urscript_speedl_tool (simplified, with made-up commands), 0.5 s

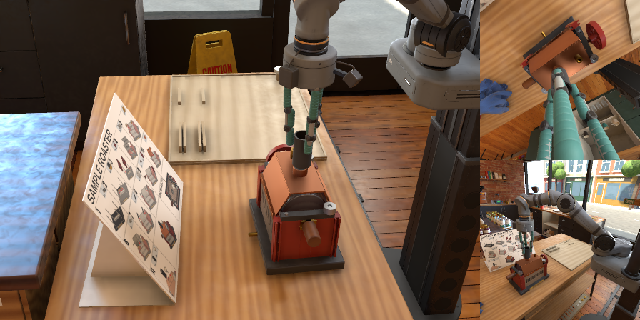R 142 612 1025, 1 100 0, -27 1 96, 39. Base. Camera 877, 1 54 84, 100 -2 0

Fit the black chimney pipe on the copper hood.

speedl(in_tool([0.002, -0.001, 0.009, 0.00, 0.00, 0.00]), a=5)
rq_move(195)
set_base([0.000, 0.000, 0.000])
